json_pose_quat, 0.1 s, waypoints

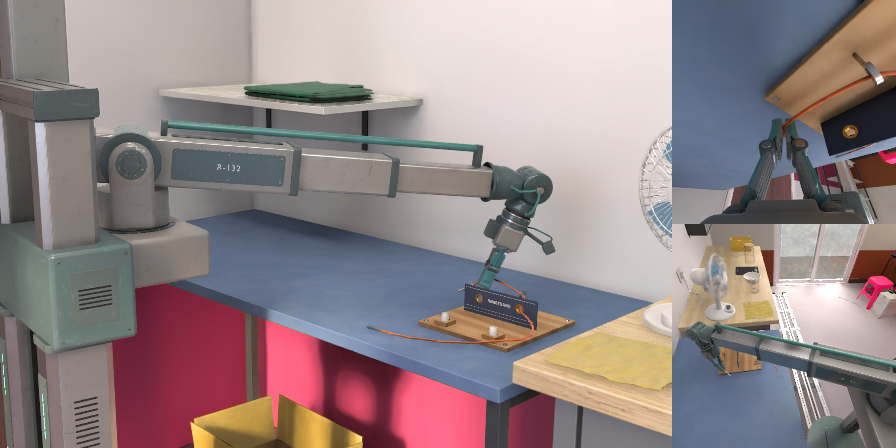R 746 -251 56, -32 23 -92, -58 -81 0, 3. Base. Camera -646 -1676 622, 56 80 -22, 82 -57 0
{"arm": {"position": [0.746, -0.251, 0.056], "rotation": [0.061, -0.933, 0.299, 0.189], "gripper": 0.003}, "base": [0.000, 0.000, 0.000]}

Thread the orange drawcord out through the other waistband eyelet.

{"arm": {"position": [0.738, -0.242, 0.062], "rotation": [0.042, -0.958, 0.204, 0.195], "gripper": 0.000}, "base": [0.000, 0.000, -0.001]}
